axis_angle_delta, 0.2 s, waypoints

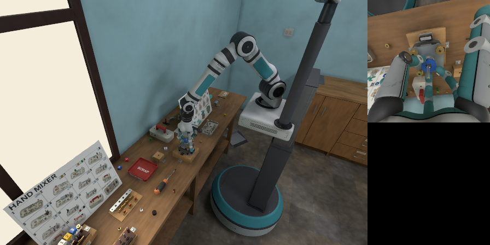R 424 365 136, 0 0 -100, 88 47 0, 33, tips 0 -24 147, 110 -36 132, 15 20 146, -15 20 147, -106 -35 135. Base. Camera -26 1172 958, 40 -69 -60, -86 -51 2

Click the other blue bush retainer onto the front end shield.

position: 0.0 0.0 -0.3; gripper: 3.0; thumb: 0.0 0.1 -0.1; index: 0.0 0.0 0.0; middle: -0.1 -0.1 0.0; ring: 0.1 -0.1 -0.1; little: -0.4 -0.1 -0.4
